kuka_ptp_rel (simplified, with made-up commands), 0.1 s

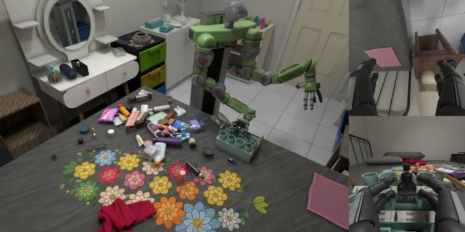R joints -48 -8 63 12 47 136 -27, 474 -120 116, 49 -87 -1, -87 -49 2, 46, tips 19 -31 146, 18 30 146, -18 34 147, -18 -36 146. L joints 10 16 71 51 52 -138 -30, 646 298 352, 49 9 -87, -29 95 -7, 126, tips 18 74 147, 18 -74 147, -18 -74 147, -18 74 147. Torso joints 421. Base. Camera 1354 -1029 1163, -71 34 -62, 41 91 3

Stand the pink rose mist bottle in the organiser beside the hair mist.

R: PTP_REL {A1 -0.03, A2 -0.80, A3 1.25, A4 0.22, A5 -0.34, A6 0.22, A7 -0.84}
R: GRIP(47.0)
R: SET_ring({ring_x 0.0, ring_y 1.0, ring_z 0.0})
